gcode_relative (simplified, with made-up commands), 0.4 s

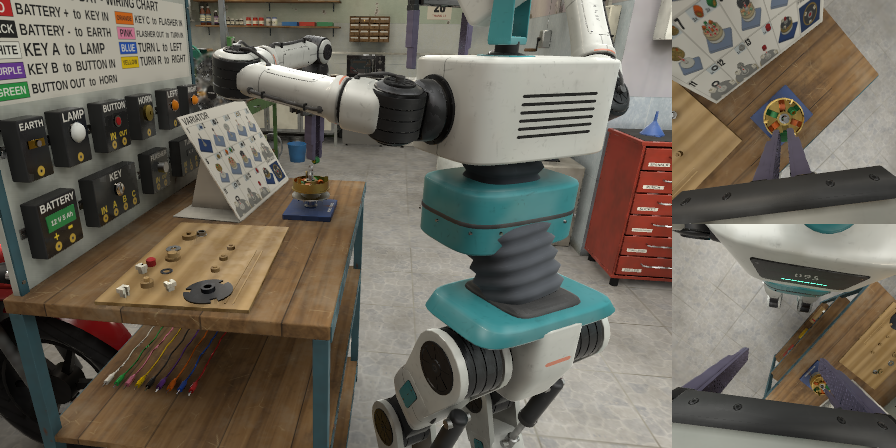R 304 -21 1222, 0 0 -100, 0 100 0, 128. L 504 199 990, 15 -4 -99, 39 -92 10, 13. Base. Camera -633 664 1264, 85 -40 -36, -42 -91 1

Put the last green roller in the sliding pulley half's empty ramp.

T2 G91 G1 X-0.7 Y-7.4 Z-39.1 A0.0 B0.0 C0.0 S7.0
